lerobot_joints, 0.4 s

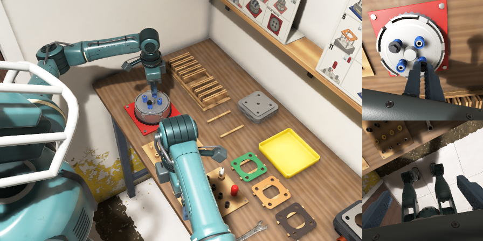R joints 112 25 -81 109 -65 100 -93, 349 -49 288, 0 0 -100, 0 -100 0, 110. L joints 48 74 -42 91 79 -96 4, 431 481 98, 1 0 -100, 15 99 0, 9. Torso joints 402. Base. Camera 214 -482 1047, 21 63 -75, 95 -32 0
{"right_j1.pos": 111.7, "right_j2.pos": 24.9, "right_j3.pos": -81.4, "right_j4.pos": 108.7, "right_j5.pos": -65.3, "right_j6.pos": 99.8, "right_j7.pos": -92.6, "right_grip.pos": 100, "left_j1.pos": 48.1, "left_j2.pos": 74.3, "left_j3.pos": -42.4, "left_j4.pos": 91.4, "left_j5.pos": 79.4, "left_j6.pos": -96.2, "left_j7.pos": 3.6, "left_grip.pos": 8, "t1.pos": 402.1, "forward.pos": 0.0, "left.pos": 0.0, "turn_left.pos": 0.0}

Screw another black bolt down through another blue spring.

{"right_j1.pos": 111.7, "right_j2.pos": 24.9, "right_j3.pos": -81.4, "right_j4.pos": 108.7, "right_j5.pos": -65.3, "right_j6.pos": 99.8, "right_j7.pos": -92.5, "right_grip.pos": 100, "left_j1.pos": 48.5, "left_j2.pos": 74.6, "left_j3.pos": -43.1, "left_j4.pos": 91.4, "left_j5.pos": 79.7, "left_j6.pos": -95.9, "left_j7.pos": -51.1, "left_grip.pos": 0, "t1.pos": 402.1, "forward.pos": 0.0, "left.pos": 0.0, "turn_left.pos": 0.0}
